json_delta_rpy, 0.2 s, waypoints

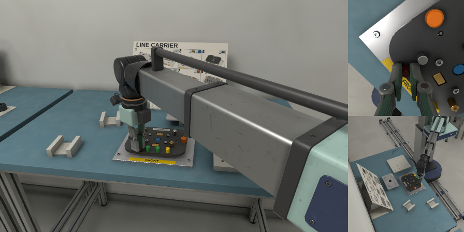R 567 -555 895, 0 0 -100, -53 -85 0, 11. Base. Camera 385 -22 1279, 12 -88 -46, -99 -14 0

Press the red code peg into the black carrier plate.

{"arm": {"rotation": {"roll": -0.4, "pitch": -0.1, "yaw": 0.4}, "grip": 0.23}, "base": {"forward": 0.2, "left": 0.0, "turn_left": 0.0}}
